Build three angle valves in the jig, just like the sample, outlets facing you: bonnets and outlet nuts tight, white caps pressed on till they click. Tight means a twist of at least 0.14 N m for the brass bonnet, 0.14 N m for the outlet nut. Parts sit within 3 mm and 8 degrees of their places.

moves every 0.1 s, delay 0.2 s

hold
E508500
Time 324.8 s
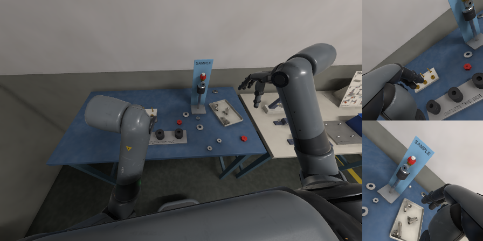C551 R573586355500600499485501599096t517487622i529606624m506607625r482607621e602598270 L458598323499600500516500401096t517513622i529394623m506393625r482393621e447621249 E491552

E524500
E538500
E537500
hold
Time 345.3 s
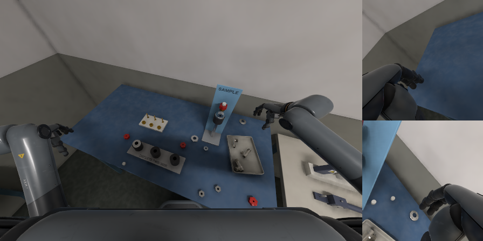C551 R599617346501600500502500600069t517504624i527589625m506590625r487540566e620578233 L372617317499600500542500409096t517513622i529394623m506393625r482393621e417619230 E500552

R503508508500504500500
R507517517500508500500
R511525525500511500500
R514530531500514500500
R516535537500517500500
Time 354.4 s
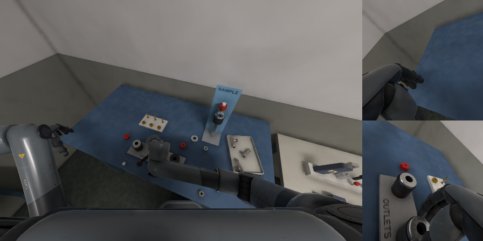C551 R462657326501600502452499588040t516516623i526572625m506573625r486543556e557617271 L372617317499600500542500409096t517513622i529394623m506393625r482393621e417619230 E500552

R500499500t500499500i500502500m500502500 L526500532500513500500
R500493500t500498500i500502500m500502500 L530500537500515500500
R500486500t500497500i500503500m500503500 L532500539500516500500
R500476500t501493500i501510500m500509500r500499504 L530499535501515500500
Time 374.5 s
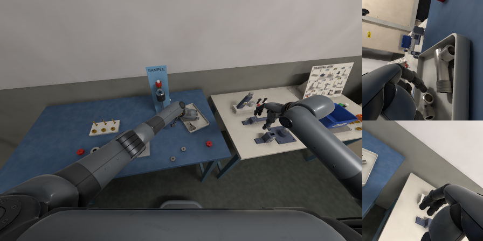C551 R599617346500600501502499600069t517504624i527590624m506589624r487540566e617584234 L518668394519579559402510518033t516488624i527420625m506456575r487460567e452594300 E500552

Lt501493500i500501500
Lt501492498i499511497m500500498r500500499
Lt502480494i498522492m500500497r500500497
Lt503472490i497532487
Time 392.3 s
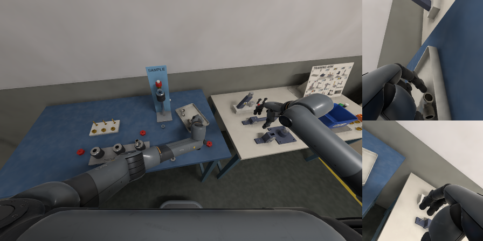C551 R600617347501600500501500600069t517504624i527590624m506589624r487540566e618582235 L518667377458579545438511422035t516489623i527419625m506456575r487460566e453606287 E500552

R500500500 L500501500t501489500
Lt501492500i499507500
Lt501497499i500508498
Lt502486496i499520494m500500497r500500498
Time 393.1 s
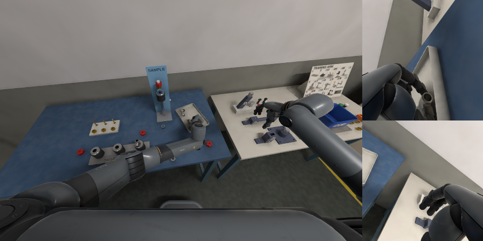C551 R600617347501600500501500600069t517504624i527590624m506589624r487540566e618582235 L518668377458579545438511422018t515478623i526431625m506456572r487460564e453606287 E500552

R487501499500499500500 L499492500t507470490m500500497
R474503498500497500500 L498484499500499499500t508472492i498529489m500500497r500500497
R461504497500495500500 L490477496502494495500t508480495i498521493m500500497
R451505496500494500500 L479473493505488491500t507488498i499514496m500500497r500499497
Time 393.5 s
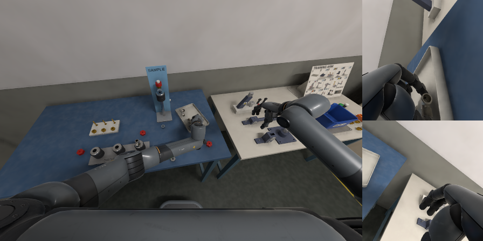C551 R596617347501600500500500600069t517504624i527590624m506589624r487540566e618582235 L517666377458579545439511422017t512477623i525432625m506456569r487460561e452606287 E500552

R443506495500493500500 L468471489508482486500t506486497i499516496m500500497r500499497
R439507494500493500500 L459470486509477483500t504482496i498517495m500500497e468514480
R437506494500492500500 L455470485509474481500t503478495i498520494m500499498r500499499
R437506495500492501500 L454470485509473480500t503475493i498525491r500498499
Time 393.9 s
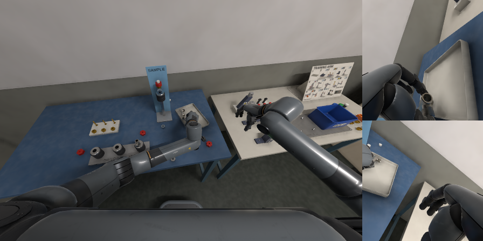C551 R574620345501600500491500600069t517504624i527590624m506589624r487540566e616586240 L507654373463582543459527413019t517479623i525432625m506456565r487459557e443610283 E500552

R437507495500492501500 L453472485508473480500t504471491i498528489
R437508495500492500500 L452474486506473479500
R437507495500492500500 L450477488503473478500t506472492i498527490e488508474
R437507495500492501500 L448481490501474476500t506474493e490506475
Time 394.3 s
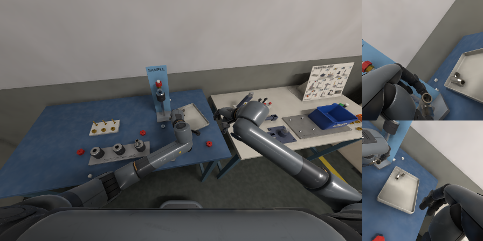C551 R546624344502600500479500598069t517504624i527590624m506589624r487540566e610593251 L487641367473588540506543410018t515478623i525432625m506455563r486457556e432616271 E500552

R437507495500492501500 L445486493498476474500
R437507494500493501500 L444491496494479472500t506475493i498524491
R437507494500493500500 L444497500491482470500t506476494i498523492
R437507495500492500500 L443502502489485469500t505477494i498522492e497502489
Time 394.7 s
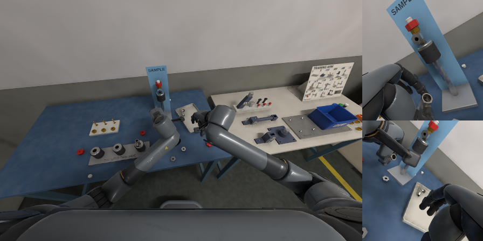C551 R518627342502600500468501595069t517504624i527590624m506589624r487540566e598602265 L465634363496594533553530421018t515478623i525432625m506455563r486457556e427620259 E500552

R437507495500492501500 L442507502487489468500t505478494e494500495
R437507495500492501500 L442508499487494469500e492499499
R438507495500492501500 L443506490489499471500e488498496
R440507494500493501500 L444504480492504474500t505476494i498523492e483497490
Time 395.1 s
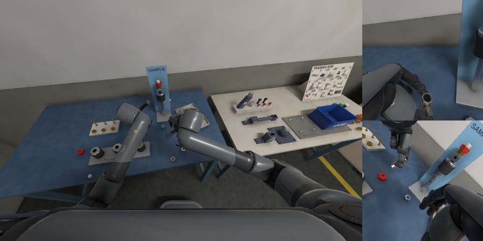C551 R490631340502600500457501590069t517504624i527590624m506589624r487540566e580607277 L441636363536591518572485432018t516478623i525432625m506455563r486457556e426621253 E500552

R445505494500494501500 L450499468498509479500t505475493i498524491
R453504495500494501500 L457495458505513484500
R466504496500495501500 L464493452510515489500
R477503498501497501500 L469494451512515491500
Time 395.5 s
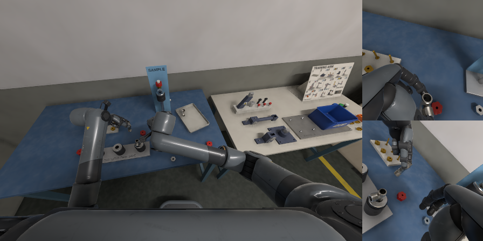C551 R465634338503600500448501585069t517504624i527590624m506589624r487540566e561607285 L419637352568573506554456428018t516478623i525432625m506455563r486457556e420620248 E500552

R489501499 L476498457511513493500
L481504467509511495500
L490513482505506497500
L497518495
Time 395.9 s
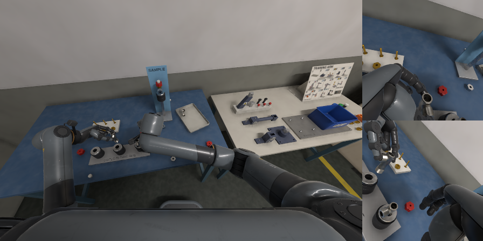C551 R456635337502600501444501583069t517504624i527590624m506589624r487540566e552606288 L406635332577564502532464413018t515478623i525432625m506455563r486457556e416618232 E500552

L500513500
hold
hold
hold
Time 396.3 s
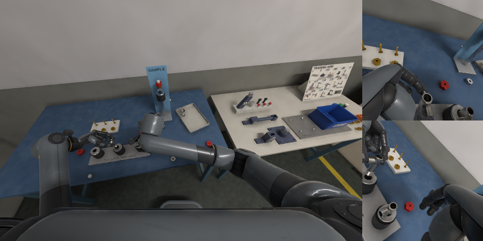C551 R456635337502600501445500583069t517504624i527590624m506589624r487540566e553606288 L404640329578562501529465411018t515478623i525432625m506455563r486457556e416618228 E500552

hold
R500500500
L500499499
L501499499
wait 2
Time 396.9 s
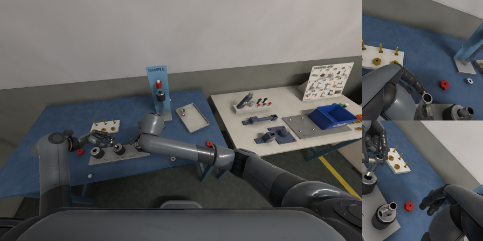C551 R456635337502600501445500583069t517504624i527590624m506589624r487540566e553606288 L404640329578563501529465411018t515478623i525432625m506455563r486457556e416618228 E500552

hold
L501504502499501501500
L502507502498502503500
L502507502
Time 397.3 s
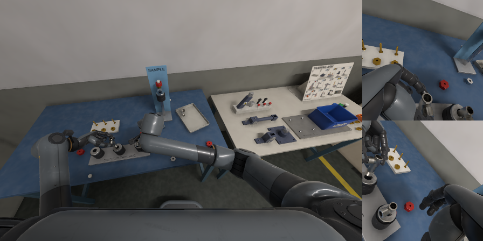C551 R456635337502600501445500583069t517504624i527590624m506589624r487540566e553606288 L405640329578563501529465411018t515478623i525432625m506455563r486457556e416618228 E500552

L501505501
L500504500
L500503500
L500502499502499501500
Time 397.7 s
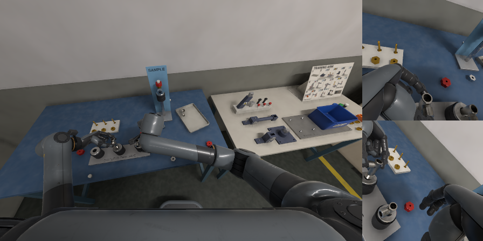C551 R456635337502600501445500583069t517504624i527590624m506589624r487540566e553606288 L405643330576565498528464411018t515478623i525432625m506455563r486457556e416618229 E500552

L500502498505500501500
L501502496507500501500
L501501495507500501500
L501501496505500501500
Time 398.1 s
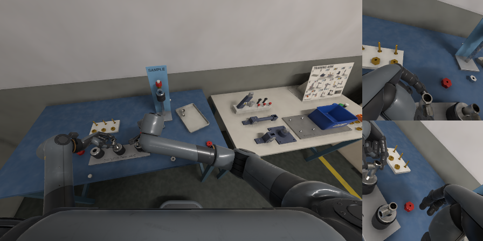C551 R456635337502600501445500583069t517504624i527590624m506589624r487540566e553606288 L405645329576565502528469409018t515478623i525432625m506455563r486457556e417618228 E500552

hold
hold
hold
L500501499500500501500
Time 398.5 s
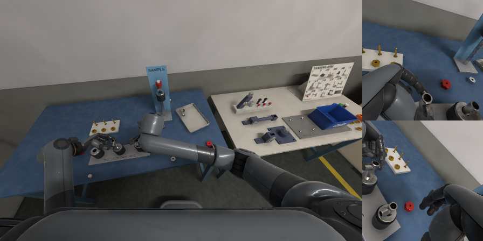C551 R456635337502600501445500583069t517504624i527590624m506589624r487540566e552606288 L405645328575566505529475408018t515478623i525432625m506455563r486457556e420619225 E500552

L500502499499500502500
L500502499499500502500
L500502500
L500502500502500500500
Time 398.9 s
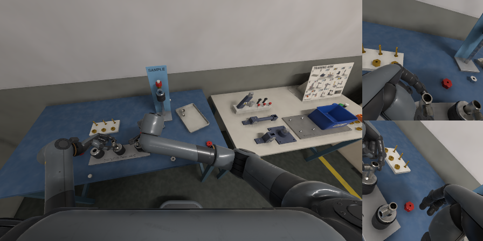C551 R456635337502600501445500583069t517504624i527590624m506589624r487540566e553606288 L405646328574567505529475408018t515478623i525432625m506455563r486457556e420619225 E500552

L501502499503500500500
L501503497504500501500
L500503497505500501500t506474493
L500501498504500501500
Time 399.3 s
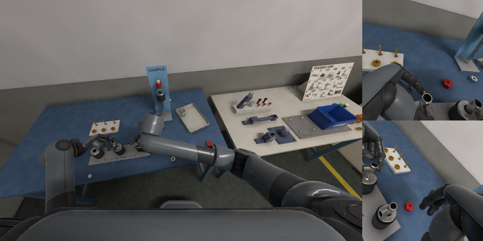C551 R456635337502600501445500583069t517504624i527590624m506589624r487540566e553606288 L405647328573568507529478407018t516478623i525432625m506455563r486457556e420619224 E500552

hold
hold
L500503499501500500500
L500506499502501499500
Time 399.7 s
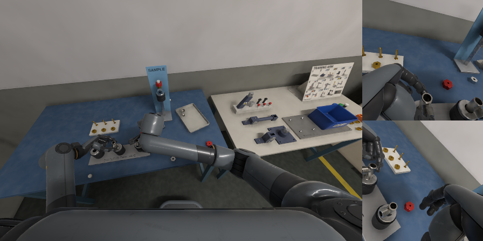C551 R456635337502600501445500583069t517504624i527590624m506589624r487540566e553606288 L405648327572568510529482406018t516478623i525432625m506455563r486457556e422619222 E500552

L500507499502501499500
L500505499502501500500
L500502499501501500500
hold
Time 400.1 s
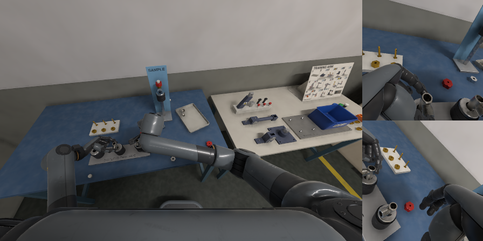C551 R456635337502600501445500583069t517504624i527590624m506589624r487540566e553606288 L405650327573567511528484405018t516478623i525432625m506455563r486457556e423619222 E500552

L500500500
hold
Lt504481495i499518494
Lt501493499i499506499
Lt500501500i500499500
Lt500501500i500499500
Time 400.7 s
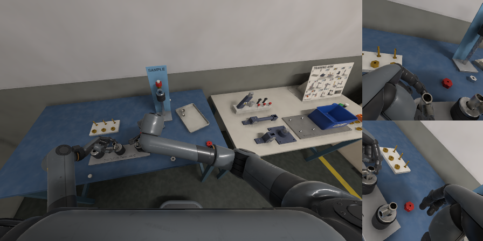C551 R456635337502600501445500583069t517504624i527590624m506589624r487540566e552606288 L405650327573567511527485405019t516479623i525432625m506455563r486457556e423619222 E500552

L499499500t500502500i500499500
L495496499t500502500i500498500
L491491499t501505500i501494500m500500502r500501502
L485485498t501510500i501488500m500501505r500501505
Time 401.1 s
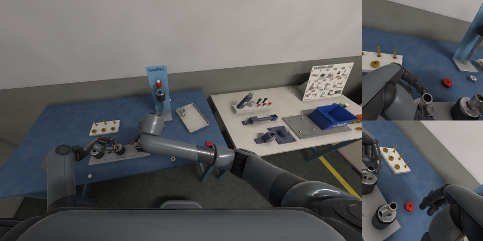C551 R456635337502600501445500583069t517504624i527590624m506589624r487540566e552606288 L405650327573567510527485405023t516481623i526430625m506455563r486457556e423619222 E500552

L482480497t501507500i501491500m500502507r500501505
L488474498t500504500m500501508r500501505
L496470499m500500506r500501505
L499474500t500499500r500501505
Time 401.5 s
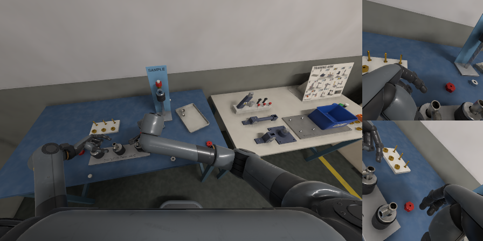C551 R456635337502600501445500583069t517504624i527590624m506589624r487540566e553606288 L399643326573567511528485405035t517489624i527419625m506457569r487458561e419618223 E500552

L500481500t500499500m500500502e498500503
L500490500r500501502
L500497500m500500501
hold
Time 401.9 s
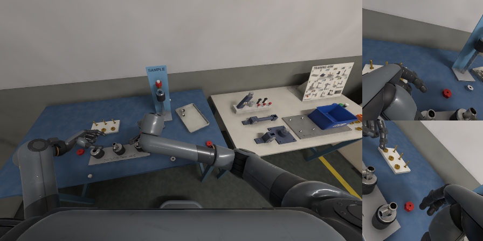C551 R456635337502600501445500583069t517504624i527590624m506589624r487540566e552606288 L398633326573567511528485405035t517489624i527419625m506456574r487459566e416617223 E500552

hold
B501500502
B505500510
B513500525
R499501501 L499501501 B522501544
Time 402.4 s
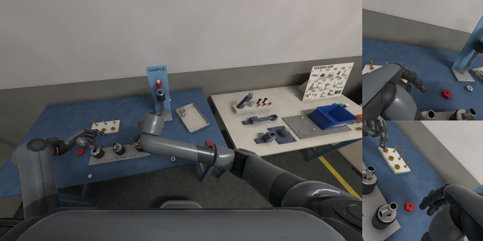C551 R456635337502600501445500583069t517504624i527590624m506589624r487540566e553606288 L398633326573567511528485405035t517489624i527419625m506456575r487460567e416617224 E500552

L498502502 B529502559
B533502567
R498501501 B535502567
B533502564
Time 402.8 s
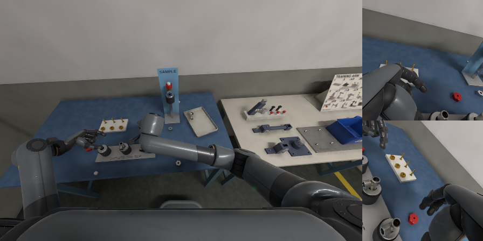C551 R455634337502600501445500583069t517504624i527590624m506589624r487540566e552606288 L398632326573567511528485405035t517489624i527419625m506456575r487460567e415617224 E500552

R500499499500499500500 B528502556
B521502542
R501498498500500500500 B512501524
hold
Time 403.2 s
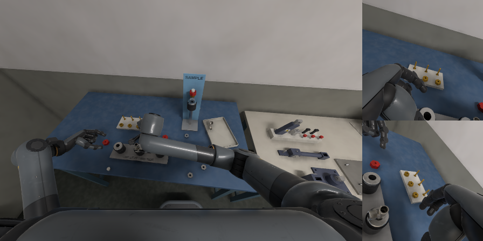C551 R455635337502600500444501583069t517504624i527590624m506589624r487540566e552606287 L398633325573567510528485405035t517489624i527419625m506456575r487460567e416617223 E500552

R502499498 L503498498
L503498499
hold
hold
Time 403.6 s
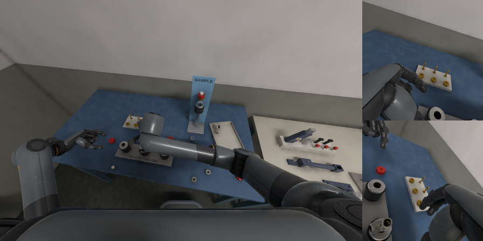C551 R456635337502600500444501583069t517504624i527590624m506589624r487540566e553606288 L398633326573567511527485405035t517489624i527419625m506456575r487460567e416617223 E500552

R499500501
hold
hold
hold
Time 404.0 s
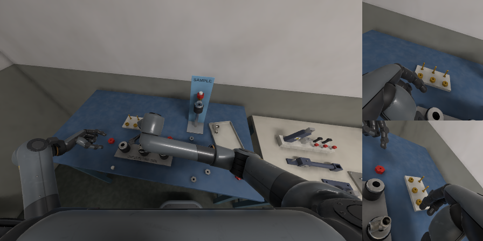C551 R456635337502600500444501583069t517504624i527590624m506589624r487540566e553606288 L398633326573567510528485405035t517489624i527419625m506456575r487460567e416617223 E500552

L500500500
hold
Rt500496500i500504501m500488497
Rt500491500i501510501m500470485
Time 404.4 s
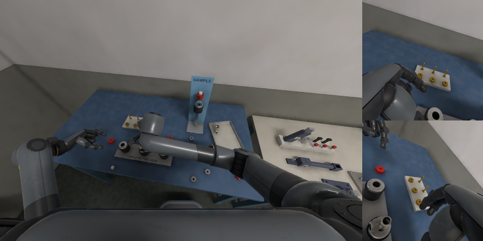C551 R456635337502600500444501583069t517504624i527590624m506589624r487540566e552606288 L398633326573567511528485405035t517489624i527419625m506456575r487460567e416617223 E500552

Rt500486499i501512500m500461467
Rt500487498i501510498m500468458
Rm500484467
hold
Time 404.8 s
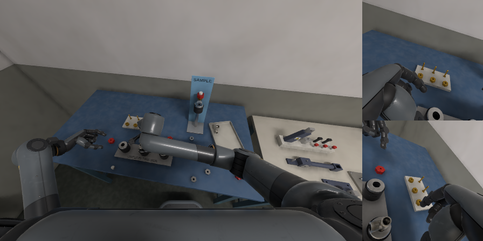C551 R456635337502600500444501583068t516495624i528600625m506560609r487540566e552606288 L398633326573567511528485405035t517489624i527419625m506456575r487460567e416617223 E500552

Rm500499494
hold
hold
R512501499500498500500t501504501i500497500e515497503
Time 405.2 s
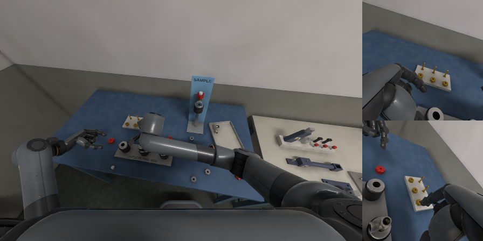C551 R456635337502600500444501583069t516488622i529601625m506544576r487540566e552606288 L398633326573567511528485405035t517489624i527419625m506456575r487460567e416617223 E500552

R525503499500496500500t500510502i499492500e529498501
R539505500500495500500t500513501i499491499e539500494
R549505500500494500500t500514501e547500488 L502499500
R556505499500492500500t500511500i499494499e554496484
